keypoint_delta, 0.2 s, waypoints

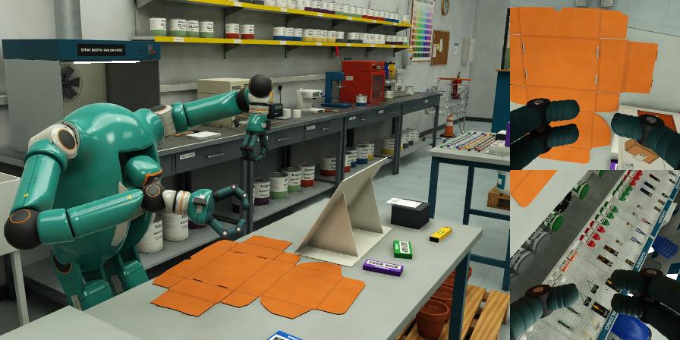R -14 394 1204, 99 16 -5, 16 -81 56, 26, tips 0 -22 130, 12 21 131, -12 21 131. L 4 338 1557, -6 99 -10, 47 11 88, 26, tips 0 22 130, 12 -21 130, -12 -21 130. Base. Camera 1438, 0 23 97, 100 -1 0

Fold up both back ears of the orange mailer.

R503503504483531486495537472t500500500i500500500m500500500 L500500500498499496502500504t500500500i500500500m500500500
